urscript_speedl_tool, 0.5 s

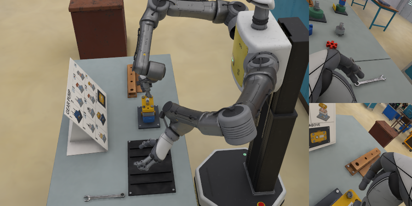R -82 1144 1365, 0 100 0, -41 0 91, 12, tips 16 30 122, 18 69 124, 7 47 80, -11 44 71. L -97 1122 949, -78 59 23, 13 -21 97, 68, tips 12 -9 134, 26 -93 135, 7 -93 135, -11 -44 71. Base. Camera 1279, -2 66 75, 100 3 0

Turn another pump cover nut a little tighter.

speedl(in_tool([-0.002, -0.022, -0.003, 0.00, 0.00, 0.14]), a=5) # right
rq_move(232) # right
set_thumb([0.002, 0.001, 0.000]) # right
set_index([0.000, 0.000, 0.000]) # right
set_middle([0.000, 0.000, 0.000]) # right
set_ring([0.000, 0.000, 0.000]) # right
speedl(in_tool([0.000, 0.000, 0.000, 0.00, 0.00, 0.00]), a=5) # left
rq_move(88) # left
set_thumb([0.000, 0.000, 0.000]) # left
set_index([0.000, 0.000, 0.000]) # left
set_middle([0.000, 0.000, 0.000]) # left
set_ring([0.000, 0.000, 0.000]) # left
set_base([0.000, 0.000, 0.000])
